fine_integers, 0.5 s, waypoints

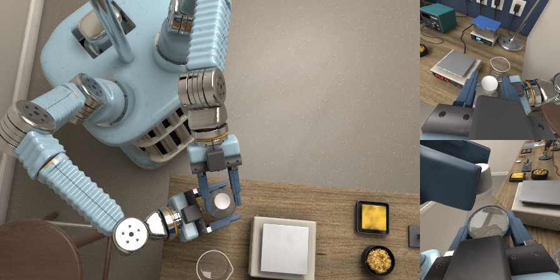R 565 -85 75, 32 90 -31, 94 -34 0, 65. L 558 -98 173, 78 -44 -45, -49 -87 0, 47. Camera 580 -146 998, -15 13 -98, 65 76 0
56454,-8453,7454,-17246,-12070,-12513,6545,55836,-9808,17346,23906,-6194,14683,4730

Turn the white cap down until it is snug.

56448,-8527,7490,-17244,-12068,-12538,6200,55733,-10057,17775,27491,2973,17190,4730
